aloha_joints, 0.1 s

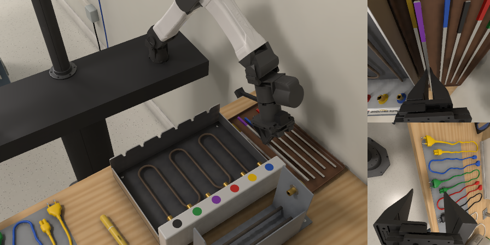R joints -38 -1 139 29 59 66, 334 -358 61, 47 29 -83, 88 -24 41, 75. L joints -12 36 88 32 87 -6, 521 389 18, 40 2 -91, -9 100 -2, 5. Camera 1045 -166 926, -58 33 -75, 51 86 -2
[-0.204, 0.632, 1.538, 0.558, 1.511, -0.098, 0.07, -0.662, -0.016, 2.418, 0.513, 1.022, 1.144, 1.00]

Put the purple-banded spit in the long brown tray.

[-0.223, 0.642, 1.575, 0.509, 1.511, -0.113, 0.03, -0.662, -0.016, 2.418, 0.513, 1.022, 1.144, 1.00]
